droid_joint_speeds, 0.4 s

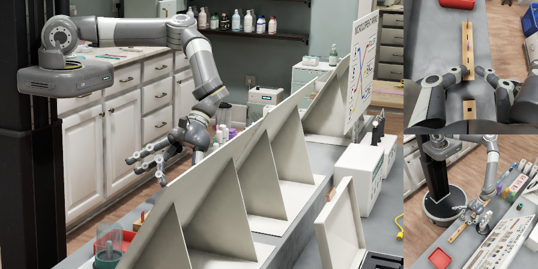R joints -37 86 -72 92 35 54 130, 625 -256 923, -7 -65 -76, -99 -1 10, 17, tips 0 -21 175, 30 125 157, 0 19 178, -30 122 159. Torso joints 854. Camera 1470 -1715 1536, -44 85 -27, 88 47 2

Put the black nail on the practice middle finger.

[0.01, 0.06, 0.04, -0.03, 0.04, -0.03, 0.04, 0.94, 0.000, 0.006, 0.000, 0.000, 0.000, 0.003, 0.000, -0.006, 0.000, 0.000, -0.001, 0.001, 0.000]
